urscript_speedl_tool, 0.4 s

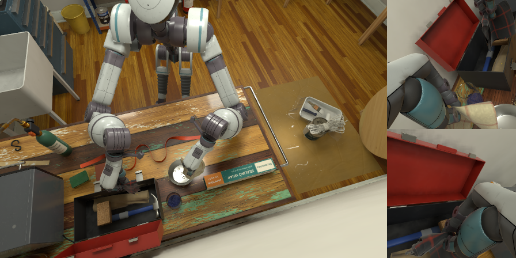R -315 915 188, 1 100 -3, -50 -2 -87, 0, tips 22 47 154, 33 64 155, 7 61 154. L -7 927 268, -5 100 -6, 53 8 85, 0, tips 22 -45 154, 31 -63 155, 6 -61 153. Base. Camera 1192, 0 90 44, 100 0 0

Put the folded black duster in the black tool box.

speedl(in_tool([0.036, 0.021, 0.006, 0.01, -0.02, 0.54]), a=5) # right
rq_move(255) # right
set_thumb([0.000, 0.000, 0.000]) # right
set_index([0.000, 0.000, 0.000]) # right
set_middle([0.000, 0.000, 0.000]) # right
speedl(in_tool([-0.035, 0.053, 0.001, 0.00, 0.00, 0.39]), a=5) # left
rq_move(255) # left
set_thumb([0.000, 0.000, 0.000]) # left
set_index([0.000, 0.000, 0.000]) # left
set_middle([0.000, 0.000, 0.000]) # left
set_base([0.000, 0.000, 0.000])
